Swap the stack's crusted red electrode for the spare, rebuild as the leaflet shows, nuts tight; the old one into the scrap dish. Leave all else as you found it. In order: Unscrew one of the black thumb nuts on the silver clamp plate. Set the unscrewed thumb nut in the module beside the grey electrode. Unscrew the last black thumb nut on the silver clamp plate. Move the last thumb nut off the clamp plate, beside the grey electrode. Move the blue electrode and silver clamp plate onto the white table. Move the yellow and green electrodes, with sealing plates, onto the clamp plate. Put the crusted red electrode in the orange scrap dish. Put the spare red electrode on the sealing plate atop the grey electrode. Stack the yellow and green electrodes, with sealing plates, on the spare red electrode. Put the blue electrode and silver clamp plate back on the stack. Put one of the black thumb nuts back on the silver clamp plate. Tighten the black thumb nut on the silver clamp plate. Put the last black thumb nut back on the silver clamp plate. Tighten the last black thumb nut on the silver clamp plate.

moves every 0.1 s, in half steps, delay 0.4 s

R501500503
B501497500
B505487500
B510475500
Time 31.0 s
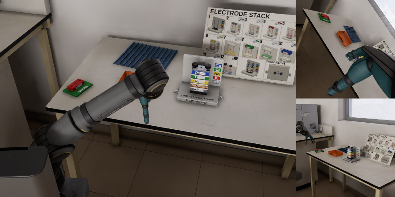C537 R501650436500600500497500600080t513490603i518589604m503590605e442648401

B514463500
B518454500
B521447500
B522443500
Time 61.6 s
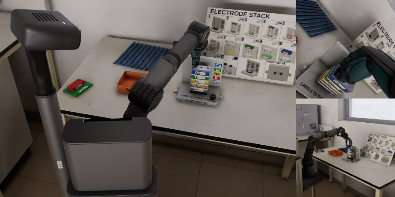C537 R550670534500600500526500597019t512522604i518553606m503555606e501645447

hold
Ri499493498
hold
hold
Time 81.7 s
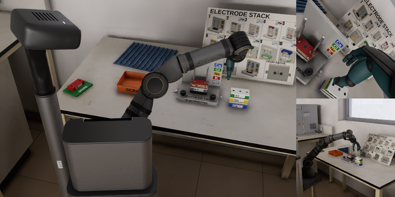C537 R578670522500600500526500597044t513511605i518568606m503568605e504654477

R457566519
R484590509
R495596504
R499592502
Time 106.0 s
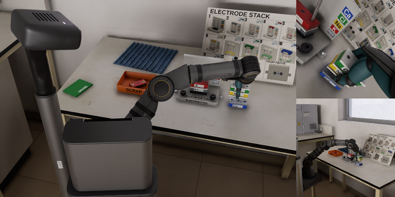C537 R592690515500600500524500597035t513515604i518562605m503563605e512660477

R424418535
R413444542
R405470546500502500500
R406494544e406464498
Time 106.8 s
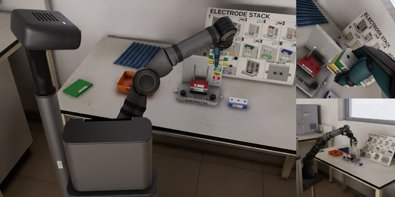C537 R566663528500600500526500597035t513515604i518562605m503563605e495650477

hold
hold
hold
hold
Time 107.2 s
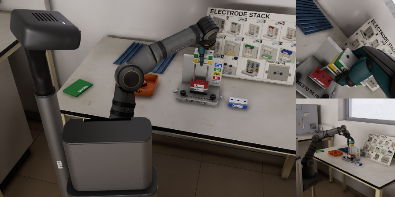C537 R557667532500600500526500597035t513515604i518562605m503563605e486647475

R499502502499500497500
R499506502499502494500
R499510502
R500512500
R499512502
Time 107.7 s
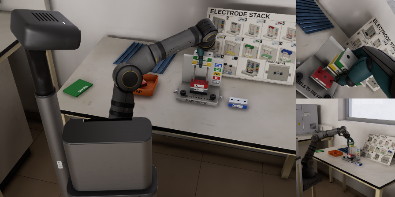C537 R557668532500600500526500597035t513515604i518562605m503563605e486647475

R500512500
R500512500
R500512500
R499512502
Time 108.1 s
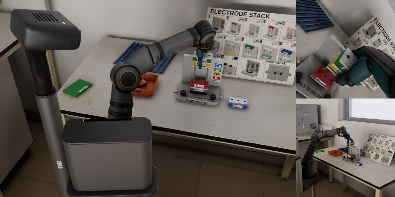C537 R557670532503600499527500596035t513515604i518562605m503563605e484647474

R500512500
R500512500
R500512500
R500498500
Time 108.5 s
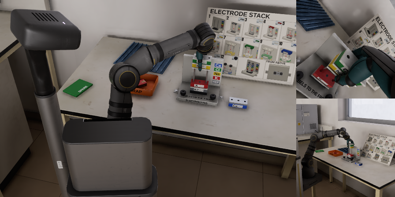C537 R557672532503600499527500596035t513515604i518562605m503563605e483646473

hold
R502498501
hold
hold
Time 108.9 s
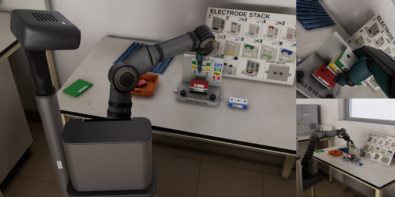C537 R556674532503600500527499596035t513515604i518562605m503563605e483646473

hold
hold
hold
hold
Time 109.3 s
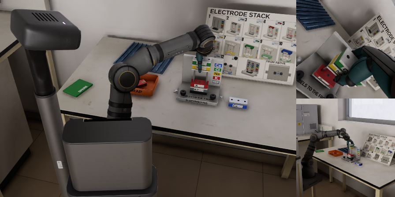C537 R557673532503600499527500596035t513515604i518562605m503563605e483646473

R501496503
hold
R499498502
hold
R498500499
hold
R499500497
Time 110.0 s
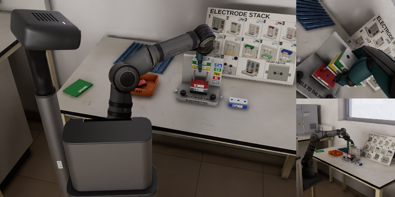C537 R557673532503600499527500596035t513515604i518562605m503563605e483646473

R501500498
hold
R503498502
hold
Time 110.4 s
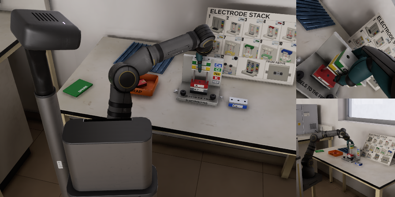C537 R556673532503600499527500596035t513515604i518562605m503563605e483646473

R501498503
R499500502
R498500503
R497500501
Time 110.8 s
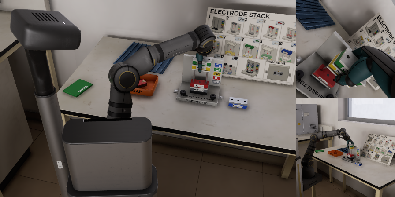C537 R557673532503600499527500596035t513515604i518562605m503563605e484646473

hold
hold
R498498499i499489498m501494498
R501498498
